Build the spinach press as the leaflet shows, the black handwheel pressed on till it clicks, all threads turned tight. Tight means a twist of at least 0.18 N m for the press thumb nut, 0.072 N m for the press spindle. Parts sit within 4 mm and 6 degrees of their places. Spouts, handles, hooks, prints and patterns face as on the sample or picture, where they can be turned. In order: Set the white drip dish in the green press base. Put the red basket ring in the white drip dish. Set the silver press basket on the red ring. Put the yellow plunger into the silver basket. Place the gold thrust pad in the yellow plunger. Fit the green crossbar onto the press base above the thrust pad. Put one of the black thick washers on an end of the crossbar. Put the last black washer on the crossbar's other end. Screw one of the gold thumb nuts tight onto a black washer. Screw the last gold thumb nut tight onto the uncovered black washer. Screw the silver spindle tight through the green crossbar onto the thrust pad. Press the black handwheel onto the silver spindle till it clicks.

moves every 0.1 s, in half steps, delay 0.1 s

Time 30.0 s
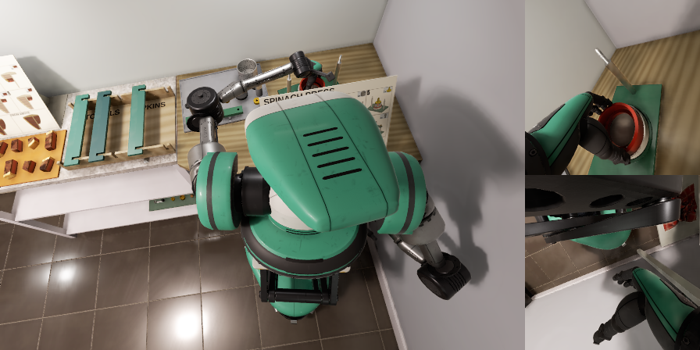C566 R580766302557544430480589540096t515488623i521606624m504606625r487607622l472604602e607704263 L534718441500600501451501413095t515507624i521396625m504397625r487402621l472401605e445669382

L500502498
hold
hold
hold
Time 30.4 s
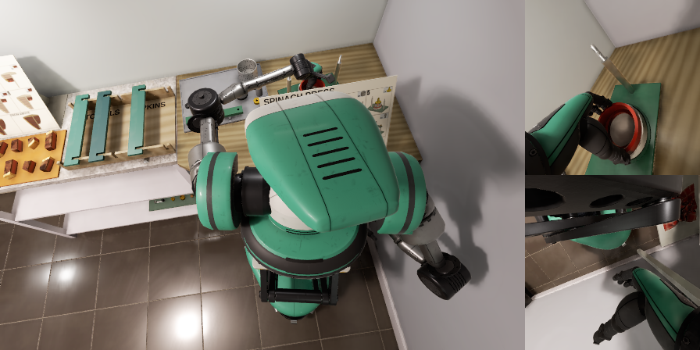C566 R580766302557544430480589540096t515488623i521606624m504606625r487607622l472604602e607704263 L534719441500600501451501413096t514508624i521395625m504397626r487402621l472401605e445669382

hold
Lt500492502i500505502m500503501
Lt499500500i500501500m500500501
L500498500t500501500i500499500m500499500r500499500l500499500
Lt500501500i500498500m500498500r500498500l500498499
Lt500501500i500498499m500498499r500497500l500498499
Lt500502500i500498499m500497499r500496500l500497499
Lt501505498i500495497m500496498r500491499l500496498
Lt501505498i500493496m500497499l500496497
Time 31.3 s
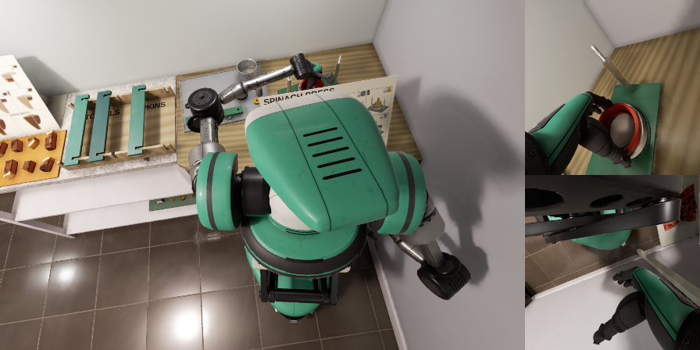C566 R580766302557544430480589540096t515488623i521606624m504606625r487607622l472604602e607704263 L534719441500600501451501413096t514511623i521395624m504394625r487398622l472399604e445669382

Li500495497r500495499
L498496500t500501500i500498499l500496498
L498484500
L498468501t500497501i500501500m500502501r500502501l499498499
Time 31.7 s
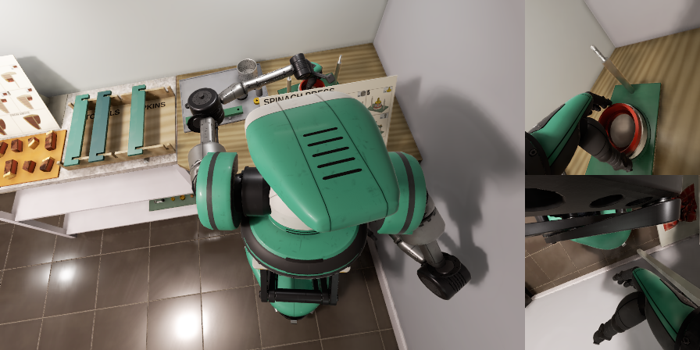C566 R580766302557544430480589540096t515488623i521606624m504606625r487607622l472604602e607704263 L534719441500600501451501413096t515515622i521394624m504392624r487391621l472397603e445668382

L495442503500498500500i500499500
L489422504500494500500e495460503
L480416506500482500500e494454501
L473420510500468500500e496458499
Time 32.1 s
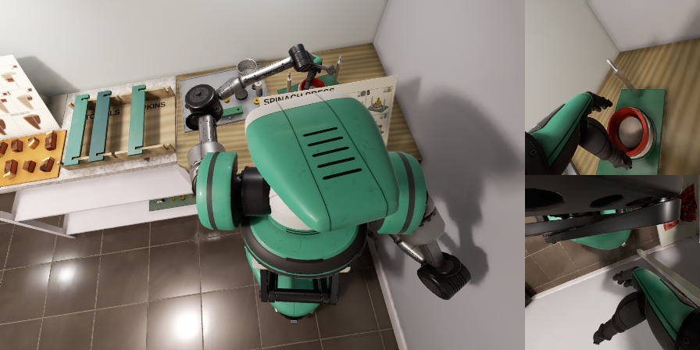C566 R580766302557544430480590540096t515488623i521606624m504606625r487607622l472604602e607704263 L533708442500600501453501412096t515512623i521396625m504393625r487393621l472396603e444664383

L466428514500462500500e500462500
L459436517500460500500
L454442520500460500500
L447448522498460500500
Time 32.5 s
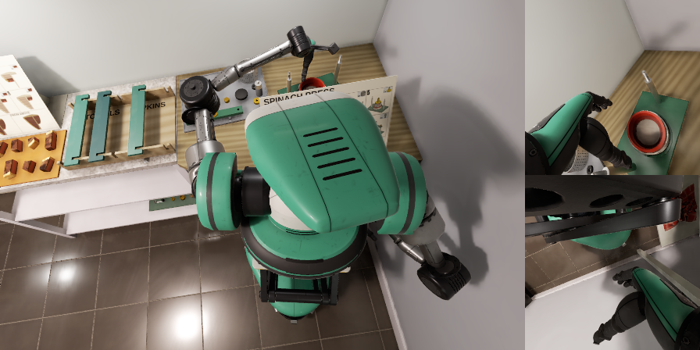C566 R580766302557544430480589540096t515488623i521606624m504606625r487607622l472604602e607704263 L525691445500600502480502402096t515512623i521395625m504393625r487393622l472396603e443654383

L443456525498460500500
L438460526500460502500
L438464528500460502500
L436470528500460500500
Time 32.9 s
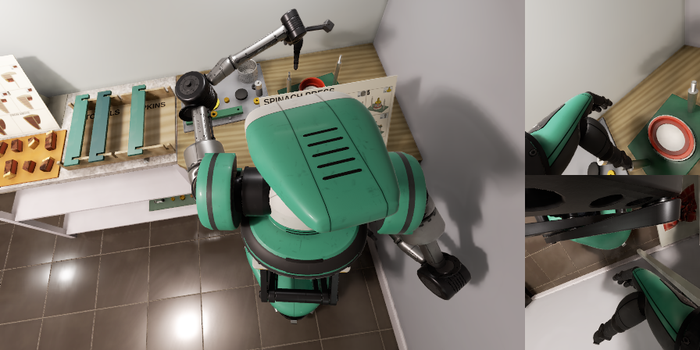C566 R580766302557544430480589540096t515488623i521606624m504606625r487607622l472604602e607704263 L512682450500600501510501400096t515512623i521395625m504393625r487393622l472396603e443650382

L434474527500460500500e497480497
L431478529500460500500e499480498
L431484529500460502500e502486499
L431488531500460502500e504490499
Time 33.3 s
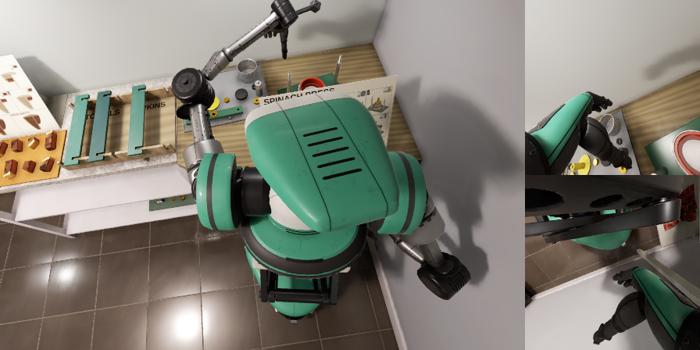C566 R580766302557544430480589540096t515488623i521606624m504606625r487607622l472604602e607704263 L498677457500600500538500408096t515512623i521395625m504393625r487393622l472396603e442646381

L431496531500460500500
L431504531500460500500
L433516529500460500500
L438528528500460500500
